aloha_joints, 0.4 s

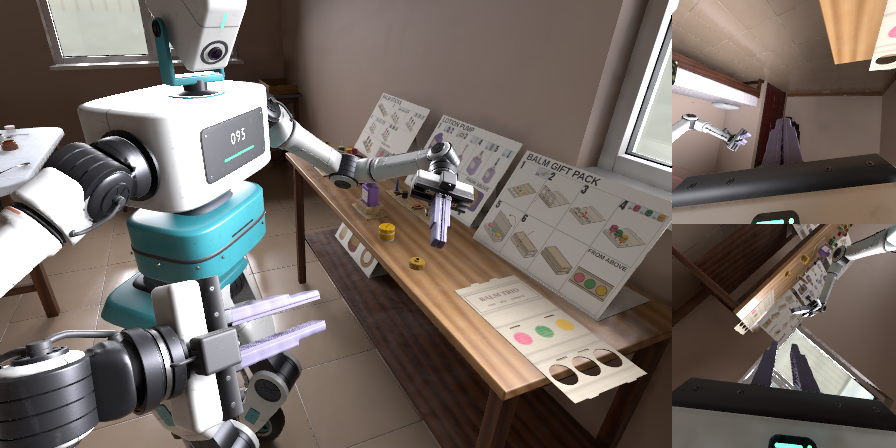R joints -23 65 36 111 -43 66 -3, 413 -291 312, 42 88 -24, -37 40 84, 24. L joints 37 37 -23 90 107 -75 137, 521 104 222, 12 -93 -36, 94 22 -27, 1. Torso joints 340. Base. Camera 572 -641 628, -30 83 -46, 94 34 1
[0.653, 0.652, -0.402, 1.566, 1.867, -1.308, 2.399, 0.01, -0.401, 1.134, 0.635, 1.942, -0.751, 1.156, -0.055, 0.19, 0.340, 0.000, 0.000, 0.000]

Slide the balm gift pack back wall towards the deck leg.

[0.781, 0.643, -0.492, 1.456, 1.729, -1.326, 2.461, 0.00, 0.004, 0.956, -0.022, 1.619, -0.412, 1.274, -0.161, 0.19, 0.341, 0.000, 0.000, 0.000]
